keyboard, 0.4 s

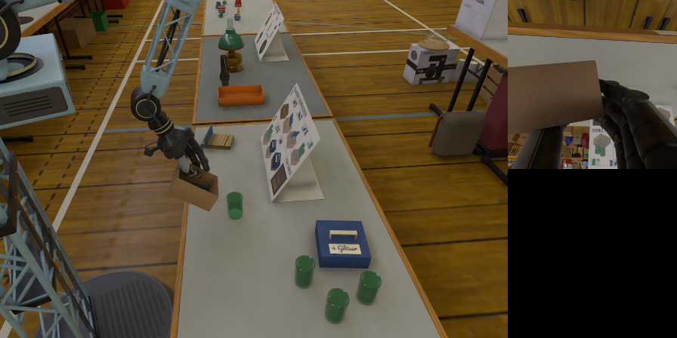R -196 723 912, 41 91 3, -8 0 100, 0, tips 0 -10 175, 30 7 177, 0 10 178, -30 6 177. Base. Camera 893, -1 62 79, 100 1 0

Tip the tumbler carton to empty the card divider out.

> d10 f3 s94 j7 thumb 0 0 1
